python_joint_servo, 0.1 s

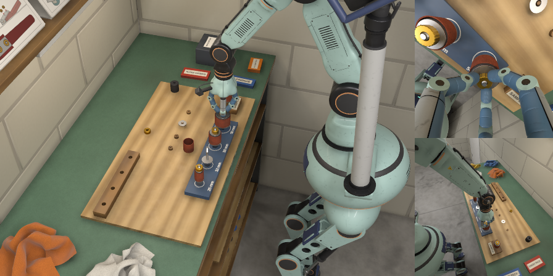R joints 3 15 124 1 34 73, 374 -18 109, -1 0 -100, 23 -97 0, 17, tips 0 -16 145, 17 5 145, -12 12 145. Torso joints 287. Base. Camera 49 1290 1268, 20 -69 -69, -96 -28 0
arm.servo_j([0.048, 0.262, 2.168, 0.012, 0.601, 1.278])
arm.gripper.move(0.017)
arm.move_thumb(0.000, -0.016, 0.145)
arm.move_index(0.017, 0.005, 0.145)
arm.move_middle(-0.012, 0.012, 0.145)
torso.move(0.287)
base.move(0.000, 0.000, 0.000)

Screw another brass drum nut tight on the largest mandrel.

arm.servo_j([0.047, 0.261, 2.165, 0.011, 0.602, 1.276])
arm.gripper.move(0.003)
arm.move_thumb(0.000, -0.005, 0.140)
arm.move_index(0.002, 0.000, 0.138)
arm.move_middle(0.000, 0.001, 0.138)
